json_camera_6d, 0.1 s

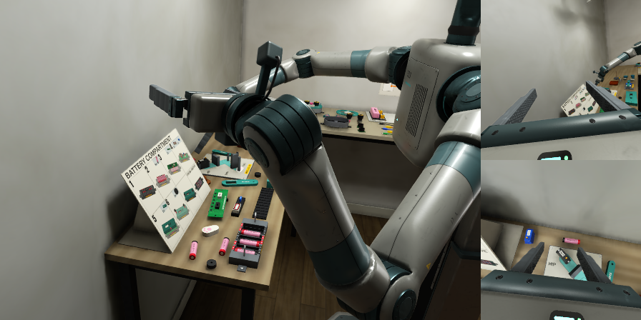R -168 -60 1499, -54 72 44, 18 -41 89, 85. L -80 -113 604, -49 -32 81, 86 -5 50, 128. Camera 1556, 4 -90 -42
{"right": {"position": [-0.168, -0.060, 1.499], "rotation": [-0.825, -0.557, -0.091, 0.178, -0.410, 0.895], "gripper": 0.085}, "left": {"position": [-0.080, -0.113, 0.604], "rotation": [0.122, -0.945, -0.305, 0.863, -0.051, 0.503], "gripper": 0.128}}

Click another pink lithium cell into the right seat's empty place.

{"right": {"position": [-0.187, -0.064, 1.546], "rotation": [-0.823, -0.560, -0.101, 0.169, -0.411, 0.896], "gripper": 0.085}, "left": {"position": [-0.080, -0.113, 0.604], "rotation": [0.123, -0.944, -0.305, 0.863, -0.050, 0.503], "gripper": 0.128}}
